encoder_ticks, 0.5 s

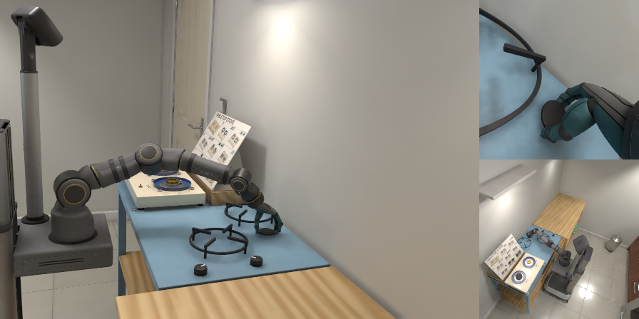R joints -6 64 -49 53 64 44 -32, 687 -147 12, 0 0 -100, 99 -17 0, 50, tips 13 9 105, 18 71 105, 3 72 105. Torso joints 488. Base. Camera 44 -1400 605, 37 90 -24, 93 -37 7
1974,2781,1486,2654,2771,2551,1684,50,13,9,105,18,71,105,3,72,105,488,0,0,2048

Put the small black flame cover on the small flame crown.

1919,2709,1416,2679,2749,2623,1722,35,14,21,104,18,63,105,3,67,105,487,0,0,2048
